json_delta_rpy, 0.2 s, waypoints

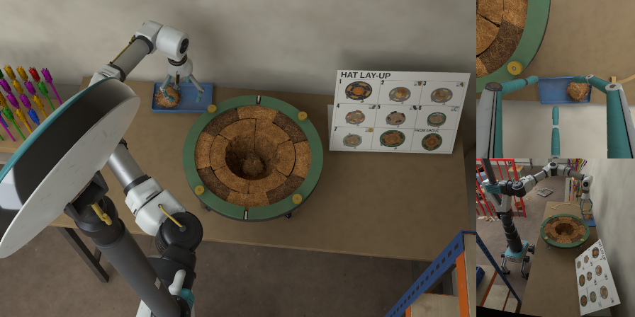R 218 -794 160, 0 -7 -100, 94 -35 3, 85, tips 0 -49 200, 42 24 200, -42 25 200. Base. Camera -245 236 1748, 13 -46 -88, -97 -23 -2

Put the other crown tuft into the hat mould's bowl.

{"arm": {"position": {"x": 57.6, "y": -35.6, "z": -45.0}, "rotation": {"roll": -1.9, "pitch": 1.0, "yaw": 15.7}, "thumb": {"thumb_x": 0.0, "thumb_y": 0.3, "thumb_z": 0.0}, "index": {"index_x": -0.2, "index_y": -0.2, "index_z": 0.0}, "middle": {"middle_x": -0.1, "middle_y": -0.2, "middle_z": 0.0}}, "base": {"forward": -0.1, "left": 0.1, "turn_left": 0.0}}
